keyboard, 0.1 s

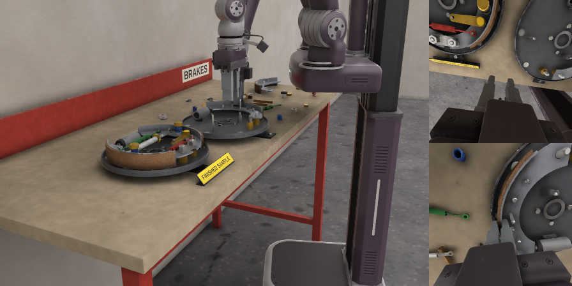R 74 348 1461, -1 100 -4, -39 -4 -92, 8. L 38 257 1154, -1 100 0, 48 1 88, 24. Base. Camera 1269, -1 32 95, 100 2 0

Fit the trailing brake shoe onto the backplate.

R> x8
